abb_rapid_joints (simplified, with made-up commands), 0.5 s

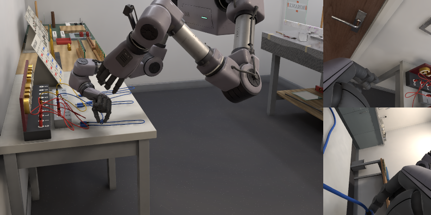R joints 12 10 87 76 -106 -132, 426 -130 60, 28 63 -72, -73 63 27, 0, tips 13 37 124, 21 59 126, 5 43 67, -12 41 60, -27 38 54. L joints 29 38 112 84 -100 69, 498 250 369, -33 -83 -46, -84 3 55, 96, tips 15 12 123, 26 -105 124, 5 -106 125, -16 -106 122, -40 -102 103. Torso joints 586. Base. Camera 904 1316 648, -43 -84 -34, -89 46 0
T_ROB_R: MoveAbsJ [11.8,9.5,86.7,76.5,-106.4,-132.2], v10, fine, tool0;
T_ROB_R: g_MoveTo 0.0;
T_ROB_R: Set_thumb [12.9,36.6,123.9];
T_ROB_R: Set_index [21.4,58.5,125.8];
T_ROB_R: Set_middle [5.0,43.5,67.5];
T_ROB_R: Set_ring [-11.5,41.0,59.7];
T_ROB_R: Set_little [-27.3,38.3,54.3];
T_ROB_L: MoveAbsJ [29.3,37.7,111.5,84.0,-100.3,68.8], v10, fine, tool0;
T_ROB_L: g_MoveTo 96.0;
T_ROB_L: Set_thumb [15.0,12.0,123.1];
T_ROB_L: Set_index [25.9,-105.4,124.4];
T_ROB_L: Set_middle [5.0,-106.2,125.3];
T_ROB_L: Set_ring [-16.1,-106.3,121.7];
T_ROB_L: Set_little [-39.7,-102.1,103.2];
Set_torso [585.9];
Set_base [0.0,0.0,0.0];

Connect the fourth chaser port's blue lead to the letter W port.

T_ROB_R: MoveAbsJ [12.5,14.9,99.5,76.1,-102.8,-92.4], v150, fine, tool0;
T_ROB_R: g_MoveTo 0.4;
T_ROB_R: Set_thumb [15.1,41.9,123.1];
T_ROB_R: Set_index [21.4,53.0,124.5];
T_ROB_R: Set_middle [5.0,43.5,67.8];
T_ROB_R: Set_ring [-11.5,41.0,60.6];
T_ROB_R: Set_little [-27.0,38.4,54.2];
Set_base [-0.1,-0.2,0.0];
